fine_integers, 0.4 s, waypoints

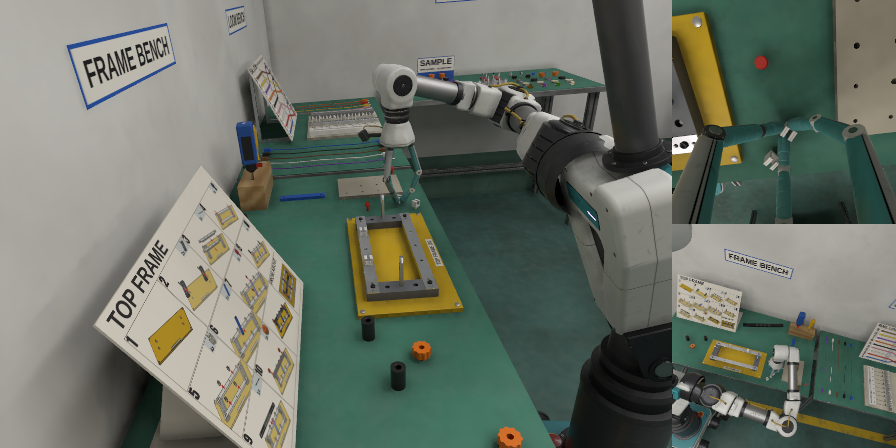R 414 -439 14, 0 0 -100, -51 -86 0, 6, tips 0 -6 199, 10 5 199, -8 5 199. Base. Camera 447 649 510, 11 -88 -46, -99 -8 -7
41403,-43924,1424,-30282,8294,-27,558,0,-613,19880,1046,548,19921,-834,482,19940,0,0,0

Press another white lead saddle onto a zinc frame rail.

41434,-43977,2442,-30287,8296,-27,0,0,-61,19692,154,139,19618,95,-34,19612,-9,7,0
